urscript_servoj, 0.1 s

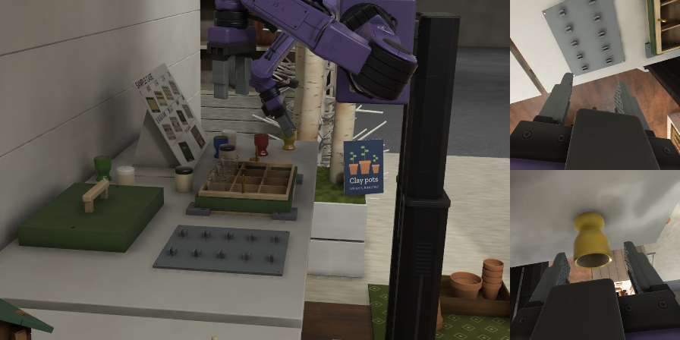R joints 143 71 -6 116 -53 -84 49, 253 -415 55, -50 1 -87, -2 -100 0, 75. L joints 142 102 63 126 -19 -154 63, 339 419 320, 0 0 -100, -50 -87 0, 57. Torso joints 832. Base. Camera 174 1701 533, 9 -96 -28, -100 -10 2
servoj([2.5033, 1.2360, -0.1015, 2.0282, -0.9271, -1.4593, 0.8629]) # right
rq_move(52) # right
servoj([2.4785, 1.7870, 1.0925, 2.2066, -0.3301, -2.6806, 1.0953]) # left
rq_move(100) # left
set_torso([0.832])
set_base([0.000, 0.000, 0.0000])

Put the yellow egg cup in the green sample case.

servoj([2.4872, 1.2359, -0.0850, 2.0224, -0.9241, -1.4613, 0.8627]) # right
rq_move(142) # right
servoj([2.4797, 1.7850, 1.0894, 2.2053, -0.3328, -2.6778, 1.0934]) # left
set_base([0.000, 0.000, 0.0002])
